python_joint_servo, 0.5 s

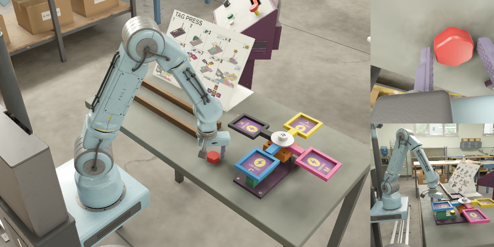R joints 34 21 4 131 -11 33 -82, 377 -184 22, 0 0 -100, 73 -69 0, 51. Torso joints 453. Base. Camera -394 -836 952, 56 55 -62, 70 -72 0
arm.servo_j([0.587, 0.360, 0.071, 2.287, -0.197, 0.571, -1.433])
arm.gripper.move(0.051)
torso.move(0.453)
base.move(0.000, 0.000, 0.000)

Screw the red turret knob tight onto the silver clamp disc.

arm.servo_j([0.588, 0.377, 0.070, 2.287, -0.195, 0.551, -1.427])
arm.gripper.move(0.034)
